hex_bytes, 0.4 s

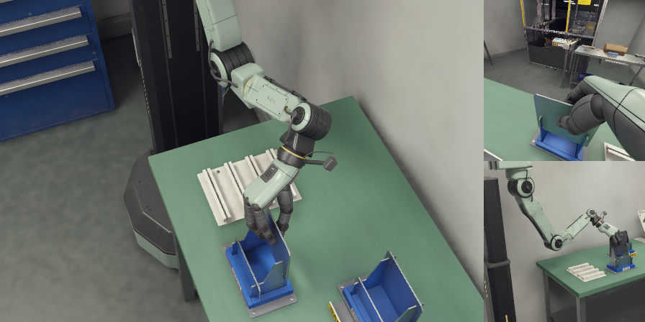R 80 1260 698, 14 88 -46, -92 -6 -39, 0, tips 20 46 148, 28 63 150, 6 63 150, -16 62 145. Camera 1442, 1 82 58, 100 -1 0

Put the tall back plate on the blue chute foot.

7427EE92980683E7F6FF9800800800800800800800800800800800800
